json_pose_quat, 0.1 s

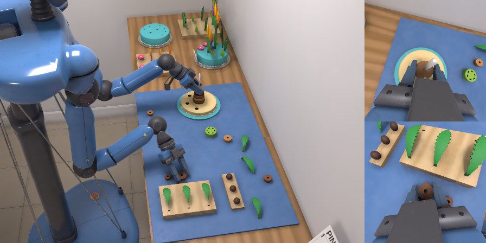R 383 -355 848, 19 -65 -74, -96 -27 0, 40. L 641 21 934, 65 -17 -74, -25 -97 1, 44. Base. Camera -82 -1389 2193, 30 67 -68, 91 -41 0
{"right": {"position": [0.383, -0.355, 0.848], "rotation": [0.216, 0.744, -0.563, 0.289], "gripper": 0.040}, "left": {"position": [0.641, 0.021, 0.934], "rotation": [0.048, 0.925, -0.116, 0.358], "gripper": 0.044}, "base": [0.000, 0.000, 0.000]}

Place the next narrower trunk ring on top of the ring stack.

{"right": {"position": [0.383, -0.355, 0.847], "rotation": [0.216, 0.743, -0.563, 0.289], "gripper": 0.036}, "left": {"position": [0.641, 0.021, 0.926], "rotation": [0.048, 0.926, -0.116, 0.357], "gripper": 0.040}}
